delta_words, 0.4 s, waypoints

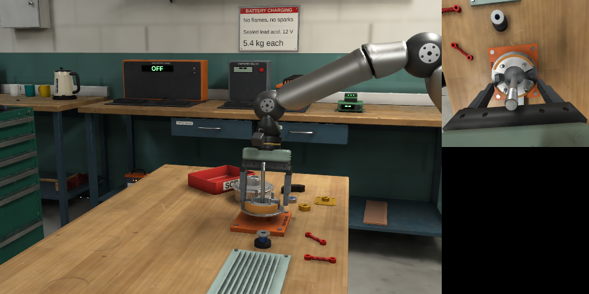R 105 351 1065, -5 98 -17, -96 0 27, 93. Camera 406, 0 21 98, 100 0 0

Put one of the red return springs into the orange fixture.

R right 1 up 33 near 1 tipaway 0
